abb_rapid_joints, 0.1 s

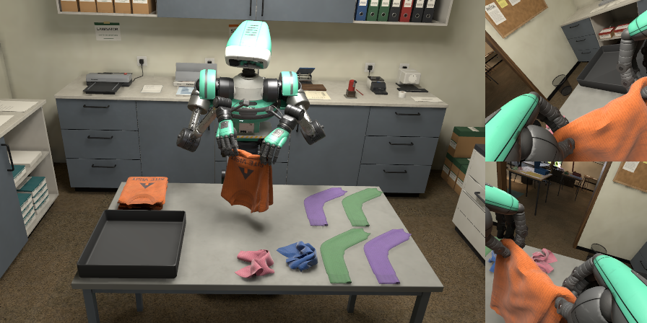R joints 45 16 -26 116 19 -99 53, 531 -66 303, 18 34 -92, 98 -19 12, 2, tips 19 43 122, 19 61 125, 4 58 125, -12 64 120, -27 56 109. L joints 62 19 -31 84 55 -81 4, 600 48 303, 2 -22 -98, -80 58 -15, 3, tips 14 -42 122, 18 -61 126, 4 -59 126, -13 -52 122, -28 -53 109. Torso joints 318. Base. Camera 2074 -110 1012, -90 4 -44, 3 100 3
T_ROB_R: MoveAbsJ [44.9,15.7,-26.1,115.9,19.4,-98.5,53.2], vmax, fine, tool0;
T_ROB_R: g_MoveTo 1.6;
T_ROB_R: Set_thumb [18.9,43.2,121.7];
T_ROB_R: Set_index [19.3,61.1,125.4];
T_ROB_R: Set_middle [3.5,58.4,124.6];
T_ROB_R: Set_ring [-11.8,63.6,120.2];
T_ROB_R: Set_little [-27.2,56.0,108.9];
T_ROB_L: MoveAbsJ [62.0,18.6,-30.9,84.3,54.8,-81.1,3.5], vmax, fine, tool0;
T_ROB_L: g_MoveTo 2.9;
T_ROB_L: Set_thumb [14.0,-42.4,122.1];
T_ROB_L: Set_index [18.1,-61.0,126.5];
T_ROB_L: Set_middle [4.0,-59.5,126.1];
T_ROB_L: Set_ring [-12.8,-51.8,122.1];
T_ROB_L: Set_little [-27.8,-53.4,109.2];
Set_torso [317.8];
Set_base [0.0,0.0,0.0];

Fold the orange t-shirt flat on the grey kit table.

T_ROB_R: MoveAbsJ [45.7,17.1,-24.4,113.5,24.1,-93.6,46.6], vmax, fine, tool0;
T_ROB_R: g_MoveTo 0.0;
T_ROB_R: Set_thumb [18.2,64.0,111.2];
T_ROB_R: Set_index [19.7,43.1,118.4];
T_ROB_R: Set_middle [4.1,51.1,121.2];
T_ROB_R: Set_ring [-11.8,64.4,120.2];
T_ROB_R: Set_little [-27.0,56.0,108.9];
T_ROB_L: MoveAbsJ [59.9,19.9,-30.5,89.8,50.4,-80.4,11.0], vmax, fine, tool0;
T_ROB_L: g_MoveTo 0.0;
T_ROB_L: Set_thumb [18.9,-65.6,111.0];
T_ROB_L: Set_index [19.4,-39.5,118.4];
T_ROB_L: Set_middle [4.5,-49.4,121.6];
T_ROB_L: Set_ring [-12.7,-52.2,121.9];
Set_base [-0.1,0.0,0.0];
